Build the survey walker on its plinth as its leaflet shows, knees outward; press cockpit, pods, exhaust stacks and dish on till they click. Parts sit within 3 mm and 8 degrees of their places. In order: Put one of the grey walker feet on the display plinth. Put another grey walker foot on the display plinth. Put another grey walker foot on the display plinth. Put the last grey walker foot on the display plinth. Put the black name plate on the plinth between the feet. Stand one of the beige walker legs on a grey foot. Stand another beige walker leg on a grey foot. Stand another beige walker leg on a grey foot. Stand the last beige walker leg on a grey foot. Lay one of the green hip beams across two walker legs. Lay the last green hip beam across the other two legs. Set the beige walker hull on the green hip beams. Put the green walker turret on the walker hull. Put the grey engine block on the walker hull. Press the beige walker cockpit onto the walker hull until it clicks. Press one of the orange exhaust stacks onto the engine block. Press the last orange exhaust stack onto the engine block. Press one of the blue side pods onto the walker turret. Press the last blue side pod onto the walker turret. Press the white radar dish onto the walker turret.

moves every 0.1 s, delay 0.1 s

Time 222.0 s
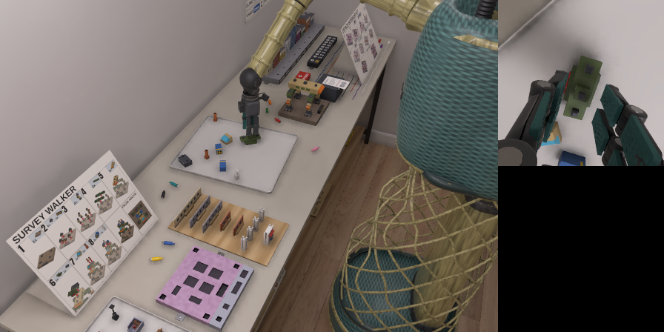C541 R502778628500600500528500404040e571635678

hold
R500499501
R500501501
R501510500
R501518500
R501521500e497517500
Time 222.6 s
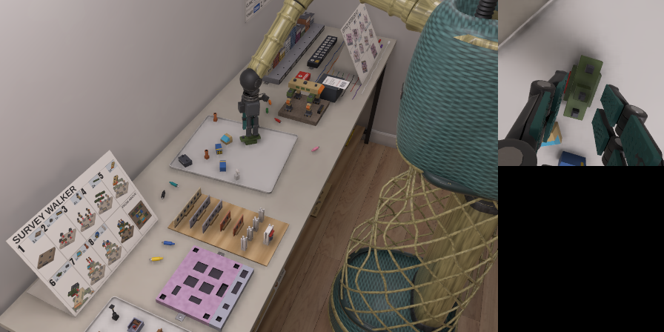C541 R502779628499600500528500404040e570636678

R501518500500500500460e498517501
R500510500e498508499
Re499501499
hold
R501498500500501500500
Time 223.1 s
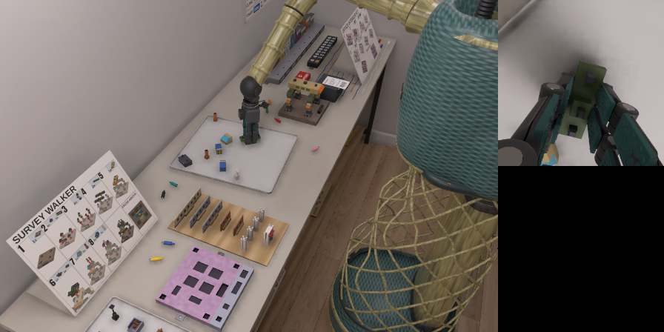C541 R502787628500600500528500404027e569642678

R504490504500505500500
R509480509500510500500
R519473518500520500500
R528472527500529500500
R532473532499534499500e534473526
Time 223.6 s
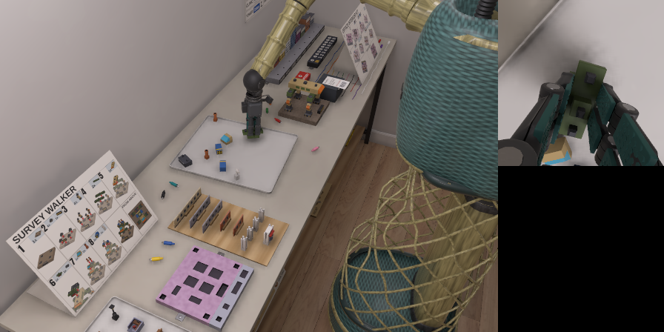C541 R506780633499600500511500401027e574634681

R533475533499536499500e536475525
R533477533500536499500e536475522
R533476533500536499500e538476521
R533475533500536499500e540478521
R533476533500535499500e541478519
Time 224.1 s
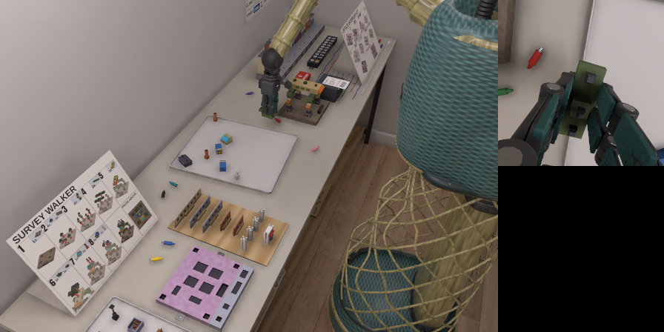C541 R524766651499600499447498415027e594620694

R533477533500535499500e542479517
R533477533501536499500e544480516
R533476532501536499500e545482515
R532476531500535499500
R530478530500532499500
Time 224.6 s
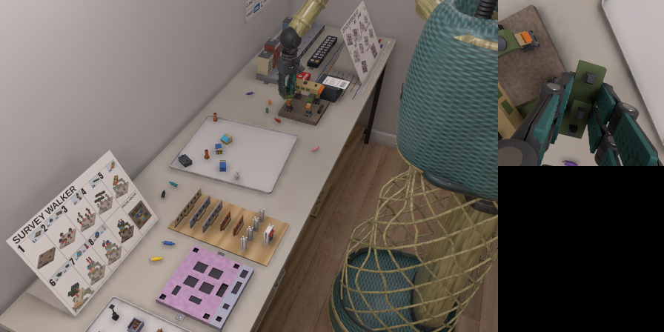C541 R542753669498600500406498467027e619609704

R528481528500530499500e540488508
R525485526501528499500e537492507
R523489524501526499500
R521494521500523499500
R518499518500519499500
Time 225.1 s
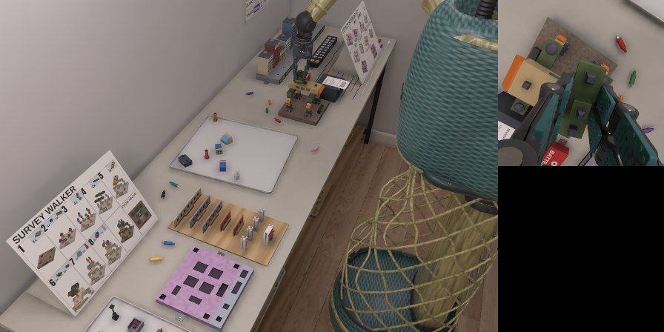C541 R557744683498600500402498522027e641603709

R513506513501514499500
R507510508501509499500
R503510503e497506502
R501507501500501500500
R501503500
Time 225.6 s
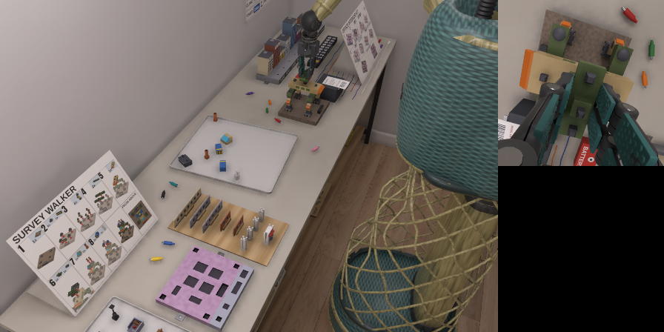C541 R563747690500600500410500543027e645604710

hold
hold
hold
hold
R500501499
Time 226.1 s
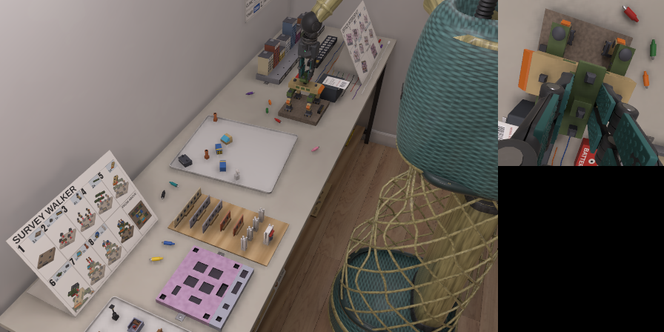C541 R563748690499600500410499544027e645604710

R500503498
R499505498500501500500
R500506499
R500507499
R500507499
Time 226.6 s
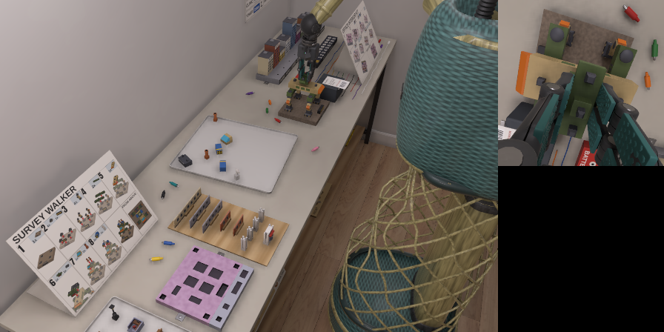C541 R563750690499600500410500544027e644605710

R500505499
hold
hold
R500501500500500500510
hold
